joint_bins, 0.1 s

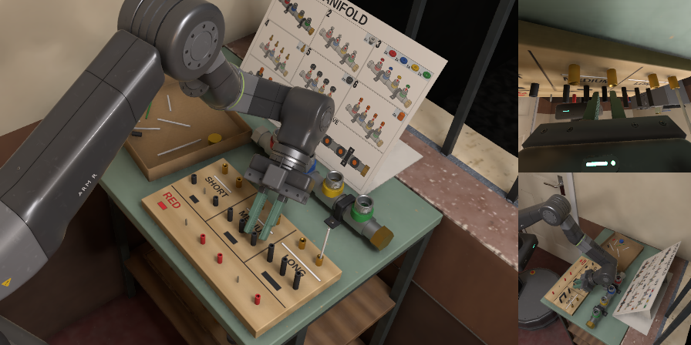R joints 10 72 56 -8 102 -8, 520 -183 53, -77 0 -64, 0 -100 0, 19. Torso joints 471. Base. Camera -67 -443 855, 63 29 -72, 47 -88 7

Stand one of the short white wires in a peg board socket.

128 128 127 128 129 128 55 128 128 128 128
